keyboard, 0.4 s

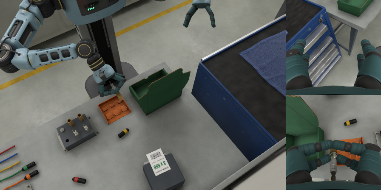R -141 810 490, 48 74 -48, -85 24 -47, 0, tips 19 -6 105, 19 5 104, -19 13 108, -19 -13 108. L 236 796 867, -10 60 -79, -93 22 29, 112, tips 19 66 131, 19 -66 131, -19 -66 131, -19 66 131. Base. Camera 935, -4 86 51, 100 5 0

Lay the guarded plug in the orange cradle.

R> d1 f28 w1 thumb 0 1 -1 index 0 -2 -2 middle 0 -1 -1 ring 0 1 -1
